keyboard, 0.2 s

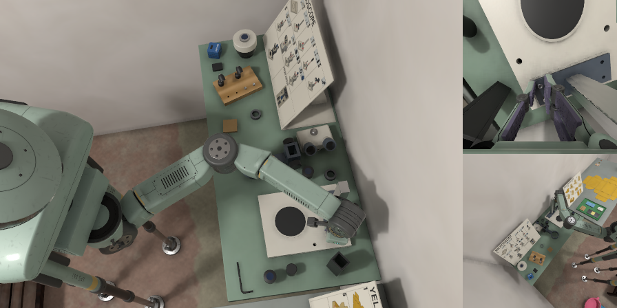R 180 1246 298, -1 100 9, 22 -9 97, 16. Base. Camera 1295, -9 90 42, 100 10 0

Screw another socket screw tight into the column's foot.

-
